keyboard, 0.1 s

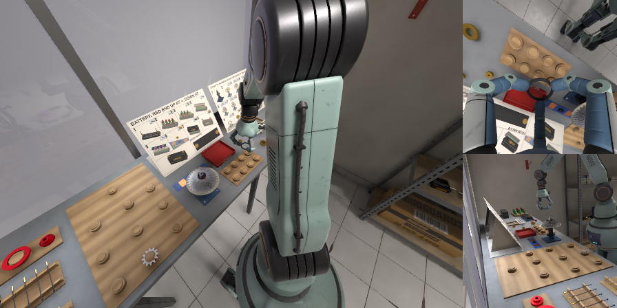R 64 513 508, 0 100 0, -66 0 -75, 38, tips 0 -27 133, 23 14 132, -23 13 132. Base. Camera 673, 0 74 67, 100 0 0

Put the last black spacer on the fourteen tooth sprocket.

> a18 r6 s14 x15
